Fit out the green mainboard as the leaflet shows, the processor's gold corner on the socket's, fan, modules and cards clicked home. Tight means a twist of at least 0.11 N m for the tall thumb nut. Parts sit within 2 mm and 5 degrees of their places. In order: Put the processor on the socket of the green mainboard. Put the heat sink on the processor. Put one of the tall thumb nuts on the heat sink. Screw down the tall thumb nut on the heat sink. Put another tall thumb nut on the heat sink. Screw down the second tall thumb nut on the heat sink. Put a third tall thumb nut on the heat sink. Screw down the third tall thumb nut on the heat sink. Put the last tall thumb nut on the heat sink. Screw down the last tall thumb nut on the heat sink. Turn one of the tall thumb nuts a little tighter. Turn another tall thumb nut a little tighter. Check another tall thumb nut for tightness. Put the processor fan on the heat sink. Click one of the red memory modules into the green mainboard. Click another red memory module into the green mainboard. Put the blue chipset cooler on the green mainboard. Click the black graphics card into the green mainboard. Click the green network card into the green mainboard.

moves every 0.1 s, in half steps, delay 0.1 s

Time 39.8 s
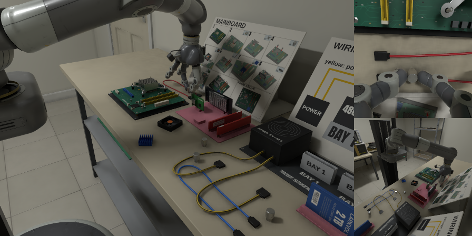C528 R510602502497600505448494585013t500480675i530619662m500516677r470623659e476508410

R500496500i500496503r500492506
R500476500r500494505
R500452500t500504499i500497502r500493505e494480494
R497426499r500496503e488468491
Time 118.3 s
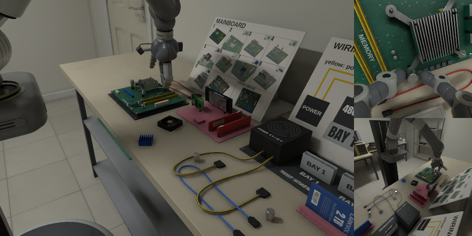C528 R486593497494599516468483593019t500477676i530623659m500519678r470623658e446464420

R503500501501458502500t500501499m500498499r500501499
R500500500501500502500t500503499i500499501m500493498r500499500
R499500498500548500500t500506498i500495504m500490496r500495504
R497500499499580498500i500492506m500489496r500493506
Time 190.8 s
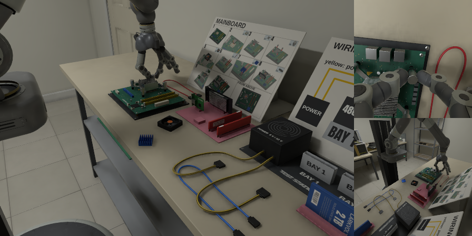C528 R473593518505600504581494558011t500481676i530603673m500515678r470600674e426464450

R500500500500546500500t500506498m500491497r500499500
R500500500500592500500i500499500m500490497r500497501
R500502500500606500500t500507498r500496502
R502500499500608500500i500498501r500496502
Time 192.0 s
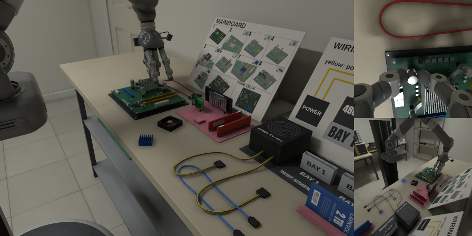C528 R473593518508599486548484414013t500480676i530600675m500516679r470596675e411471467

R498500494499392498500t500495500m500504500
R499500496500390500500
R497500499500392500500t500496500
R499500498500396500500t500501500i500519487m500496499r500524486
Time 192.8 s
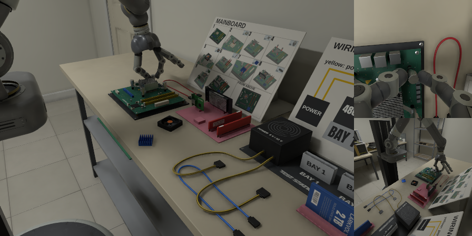C528 R473594517516598508585482549014t500480676i530623659m500517678r470622659e419461451

R501500502501512502500t500502499i500498501m500494498r500499501
R499500503500560500500t500505498i500493506m500490496r500496504
R499500503500588500500t500506498i500493506r500493506
R497500503500600500500t500507498i500492506m500490496r500492506
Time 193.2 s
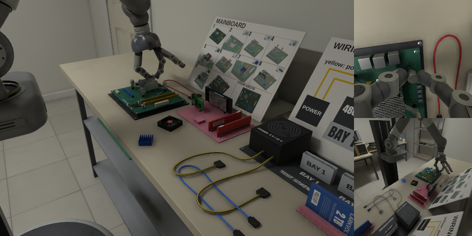C528 R473594517516599505594483530012t500480675i530621660m500515678r470622659e419461451

R499500503500606500500i500492506r500492506e471520544
R501500502499608498500i500492506r500492506
R501500502499608498500i500492505r500492505
R501500504499610498500i500492505r500492505
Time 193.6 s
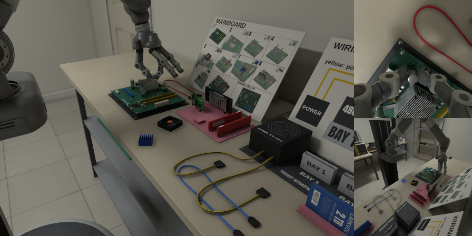C528 R473594517515599492586483451011t500480675i530612667m500515678r470613666e412465461

R503500503500600500500t500504499i500496503m500493498r500496503
R503498501500560500500t500501500i500503499m500498500r500503499
R502498499500510500500t500499500i500505497m500501500r500505497
R499500498500452500500t500497500i500504497m500502500r500504497
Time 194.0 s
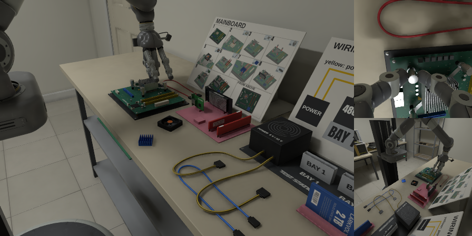C528 R473593518508599485544483412012t500480676i530609670m500516679r470610669e410471468

R499500498500408500500t500496500m500503499
R499500498500392500500i500500499
R499500496500390500500i500500499m500504500r500502498
R499500496500392500500t500499500i500510492r500505496
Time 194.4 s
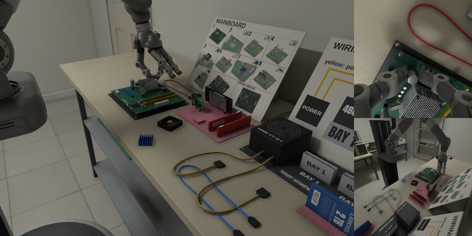C528 R473594517516599493590483460018t500477675i530605672m500519678r470612666e411467463

R499498496500396500500t500503500i500521484m500496500r500512491
R499500496500402500500t500504500m500495500
R501500497500406500500
R501500497501434502500t500504500
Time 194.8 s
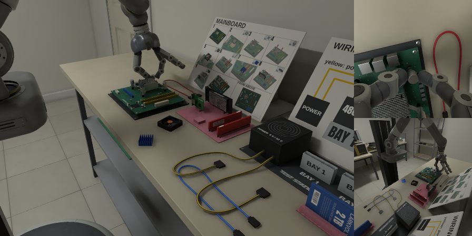C528 R473594517516598506591482538014t500479675i530620661m500517678r470624658e417461453

R502498499503472501500t500501500i500503497m500496499r500499500
R500500500502522499500t500503499i500498501m500492497r500496503
R498500501500568500500t500505498i500493506m500490496r500493506
R499500503499592503500i500492507r500492506
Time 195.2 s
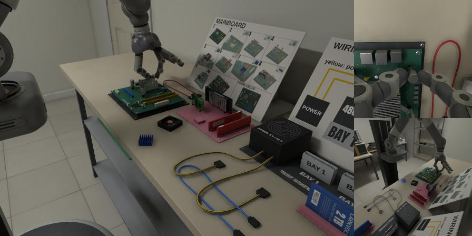C528 R473594517516598508589482542012t500480676i530620662m500516678r470622659e420460449

R499500503500602500500t500507498i500493505m500490496r500492506e469518545
R499500503499606498500i500494504r500492506
R501500504499608498500i500494504r500492505
R501500504500610500500i500493504r500492505
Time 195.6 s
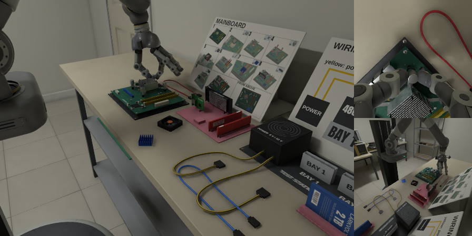C528 R473594517516599494593483466011t500481676i530611668m500515678r470613666e413464459

R503500501500608500500i500493504r500492505
R503500501500592500500t500504499i500498501m500494498r500497502
R503498501499550498500t500501500i500504498m500499500r500503498
R502498499499498498500t500499500i500505497m500501500r500505497
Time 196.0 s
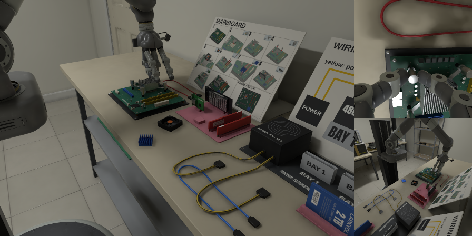C528 R473594517508599485546483413011t500481676i530605672m500515678r470605671e410471468

R499500498500442500500t500497500m500502500r500505497
R499500498500404500500t500496500m500503500
R499500498500392500500
R499500496500390500500i500501499m500503500r500501499
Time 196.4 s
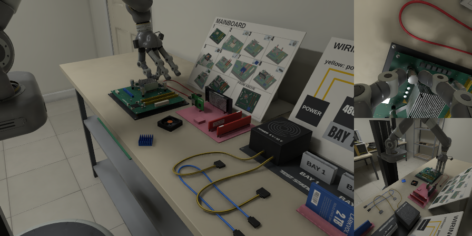C528 R473594518515598491582483445017t500478676i530609669m500518678r470610668e411468464

R498500494500394500500i500503498r500503498
R499498496500398500500t500505500i500515488m500496500r500514489
R499500498500402500500
R501500497500408500500
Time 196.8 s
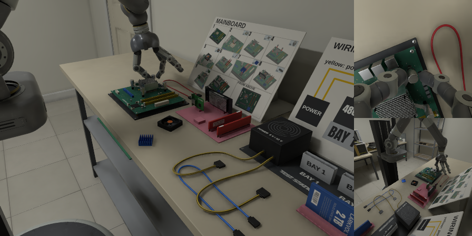C528 R473593517517598504596482523016t500479676i530617664m500519678r470617663e416462454

R501500497501440502500t500501499i500504497m500497498r500504497
Rt500503498i500497503m500493496r500496503
R501500502500532500500t500505497i500493506m500490495r500493506
R499500503500576500500m500491497r500493506
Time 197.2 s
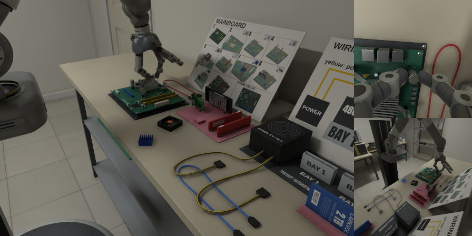C528 R473594517515598509583483553012t500480675i530622659m500516677r470622659e421460448

R499498503500596500500t500506498i500492506r500492506
R501498502500604500500i500492506r500492506
R501498502500606500500i500492506r500492506
R501498504499608498500i500492505r500492505e480528543
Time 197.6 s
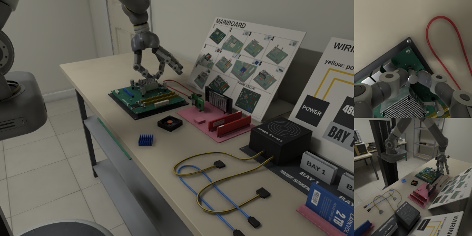C528 R473594517517599497597483482011t500481675i530613666m500515677r470613666e414463457

R501500504499608498500t500506498i500492505r500492505
R503500501500608500500i500492505r500492505
R503498501500582500500i500492504r500492505
R503500501500538500500
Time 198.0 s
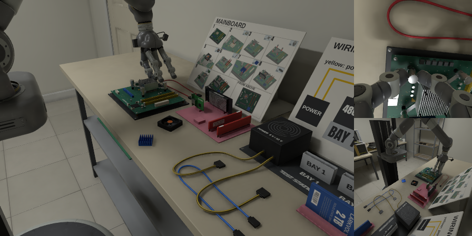C528 R473594517509599486553483417011t500481675i530604672m500515678r470604672e410470466

hold
Ri500495502
hold
R500498500500502500500t500503499i500498501m500496498
R500498500500504500500t500499500i500503499m500499500
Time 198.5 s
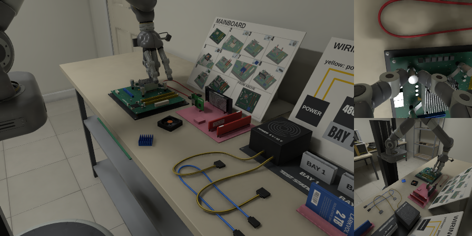C528 R473594517508599485545483412011t500481675i530596675m500516678r470599675e410471468

R500500500500478500500t500498500m500501500
R499500498500432500500t500497500i500502499m500503500
R499500496499400498500t500497500m500503500
R497498497500390500500
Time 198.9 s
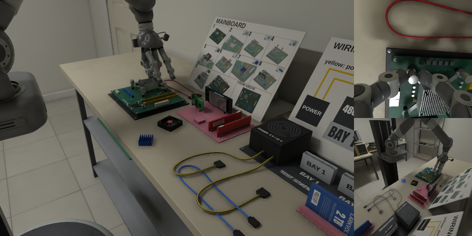C528 R473594518511599487564483425015t500479675i530599675m500517678r470599675e411469466

R499498496500392500500
R501500496500396500500i500502499m500502500r500502499
R499500498500398500500t500504500i500526482m500496500r500526482
R499500498500402500500
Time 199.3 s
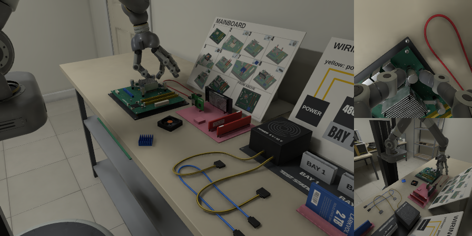C528 R473594517518598500598482498019t500477675i530599674m500520678r470599675e414463456

R501498497501414502500i500521485
R501498497501448502500t500499501m500499500
R502500499501490502500t500501499i500501500m500495498r500501499
R498500501500542500500t500505498i500494505m500491496r500496503
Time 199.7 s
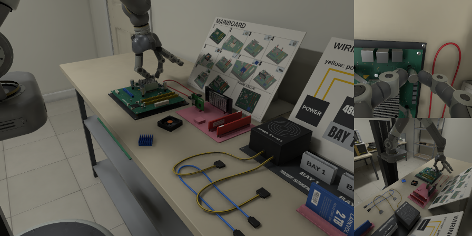C528 R473593517515598510581482556014t500479676i530624657m500517678r470624658e421460448

R499500503500582500500t500506498i500493506m500490496r500493506
R499500503500598500500t500506498i500493506r500492506
R499500503500604500500i500492506r500492506
R501500504500606500500i500492506r500492506
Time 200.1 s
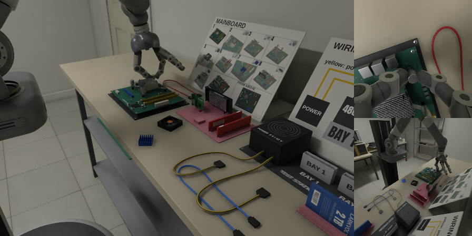C528 R473594517517599502598483509011t500481675i530618662m500515677r470618662e416462455

R501500504499608498500i500492506r500492505
R501500504499610498500i500492505r500492505
R503500503500608500500i500493504m500492497r500493504
R503500501500576500500t500502499i500499500m500496499r500501500
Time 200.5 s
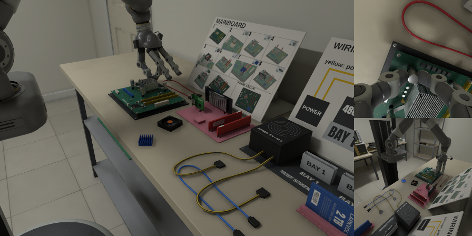C528 R473594517513599489572483432011t500481675i530610669m500515677r470608669e410469465

R503500501499532498500t500499500i500505497m500501500r500505497e503510509
R500498500499476498500t500498500i500506496m500502500
R499500498500422500500t500497500m500503500
R499500496500396500500t500497500
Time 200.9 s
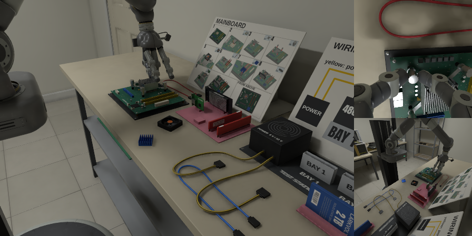C528 R473594518510598485552483416014t500480675i530610668m500517678r470610668e410471467

R499500496500390500500
R499498496500392500500i500505496m500502500r500505496
R499498498500394500500t500499501i500512491m500499500r500512491
R499500498500400500500t500503501i500513490m500496500r500513490
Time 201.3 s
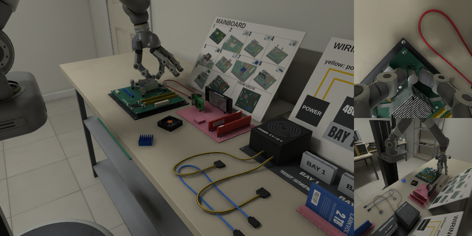C528 R473594517517598497597482483018t500477675i530612667m500519678r470612667e413464458

R501500497500404500500r500509493
R501500497501420502500t500504500
R501498497501456502500t500501499i500501499
R500500500501500502500t500503498i500497503m500494497r500498501
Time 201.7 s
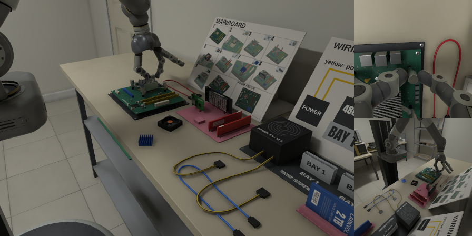C528 R473594517515598509584482552014t500479676i530624657m500517678r470624657e421461449

R498500501500550500500t500506498i500493506m500490496r500494505
R499500503500586500500t500506498i500493506r500492506
R499498503500600500500i500492506r500492506
R499498503500604500500i500492506r500492506
